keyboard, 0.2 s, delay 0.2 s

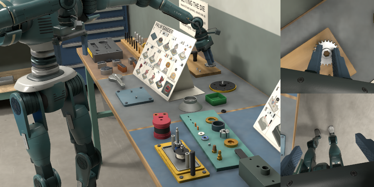R -281 505 1587, 0 100 0, -69 0 -72, 110. L 314 768 2191, 30 94 -16, -49 0 -87, 21. Base. Camera 832, -2 39 92, 100 6 0

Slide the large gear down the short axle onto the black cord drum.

L> r39 x21
